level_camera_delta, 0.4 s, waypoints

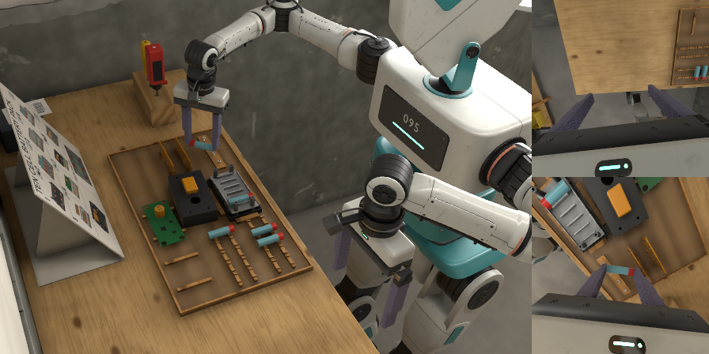R -116 1075 1317, -1 100 0, -96 -1 29, 64. L 208 892 703, 0 100 0, -50 0 86, 128. Base. Camera 1154, 3 67 74, 100 -5 0

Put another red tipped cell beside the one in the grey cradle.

R563482401501444499495 L500500500 B500500500
